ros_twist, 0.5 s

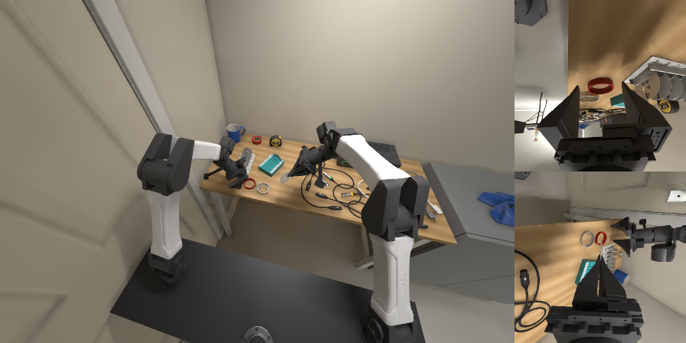R 459 -5 970, -3 69 -72, 5 72 69, 0. L 483 230 819, 24 -47 -85, 92 40 4, 75. Camera 28 19 1501, 61 15 -78, 24 -97 0

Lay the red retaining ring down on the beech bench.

right_twist: {linear: {x: 0.000, y: 0.000, z: 0.000}, angular: {x: 0.00, y: 0.00, z: 0.00}}
right_gripper: {position: 0.000}
left_twist: {linear: {x: 0.025, y: -0.078, z: -0.042}, angular: {x: -0.02, y: 0.07, z: -0.11}}
left_gripper: {position: 0.074}
